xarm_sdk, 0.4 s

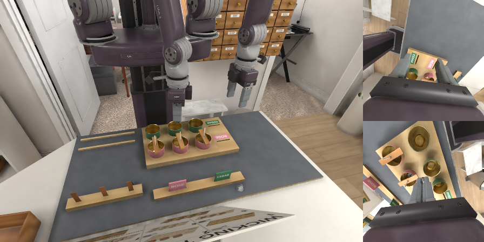R 292 39 125, 1 0 -100, -96 27 -1, 6. L 270 270 154, -1 -1 -100, 99 15 -1, 64. Base. Camera 796 -77 513, -76 20 -62, 24 97 1
right.set_servo_cartesian([291.9, 38.8, 124.8, -179.6, 0.0, -105.9])
right.set_gripper_position(53)
left.set_servo_cartesian([269.5, 269.6, 154.3, -179.6, 0.3, 98.9])
left.set_gripper_position(583)
base.move(0.0, 0.0, 0.0)

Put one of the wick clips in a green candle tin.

right.set_servo_cartesian([260.5, 37.4, 94.4, -179.7, 0.0, -90.2])
right.set_gripper_position(44)
left.set_servo_cartesian([269.7, 269.7, 154.2, -179.6, 0.3, 98.9])
base.move(0.1, 0.1, 0.0)
